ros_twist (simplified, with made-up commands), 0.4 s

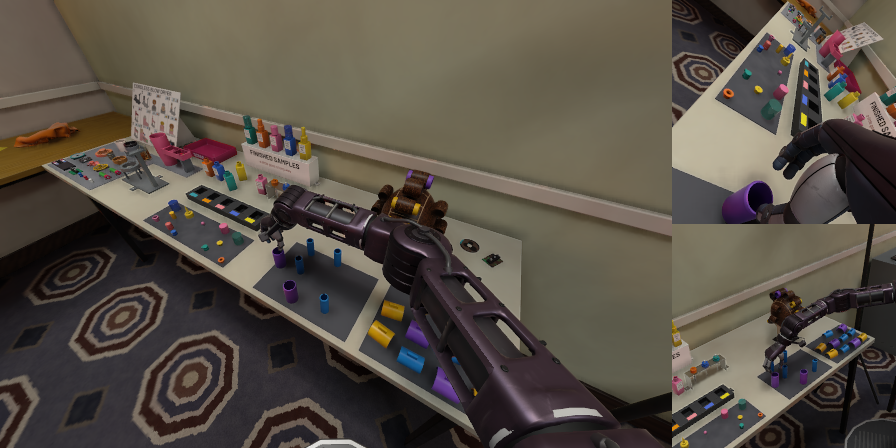R 592 162 858, 0 0 -100, 71 70 0, 32, tips 13 17 105, 20 61 105, 5 61 105, -8 34 55, -18 33 50. Base. Head 0 42. Camera 135 0 1337, 74 -1 -67, -1 -100 0

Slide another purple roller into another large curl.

twist: {linear: {x: 0.000, y: 0.001, z: -0.013}, angular: {x: -0.01, y: 0.00, z: 0.00}}
gripper: {position: 0.031}
thumb: {thumb_x: 0.000, thumb_y: 0.000, thumb_z: 0.000}
index: {index_x: 0.000, index_y: 0.000, index_z: 0.000}
middle: {middle_x: 0.000, middle_y: 0.000, middle_z: 0.000}
ring: {ring_x: 0.000, ring_y: 0.000, ring_z: 0.000}
little: {little_x: 0.000, little_y: 0.000, little_z: 0.000}
cmd_vel: {linear: {x: 0.000, y: 0.000}, angular: {z: 0.000}}
head: {pan: 0.00, tilt: 0.00}
